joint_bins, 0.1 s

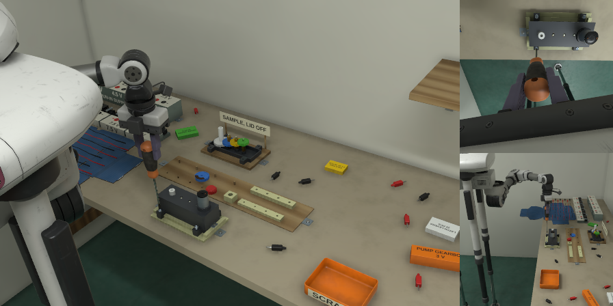R joints -75 100 75 130 72 94 117, 585 47 211, 0 0 -100, 10 -99 0, 31. Torso joints 644. Camera -229 -677 892, 72 44 -55, 49 -87 -6

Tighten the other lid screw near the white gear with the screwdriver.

126 134 130 129 125 122 82 52 128
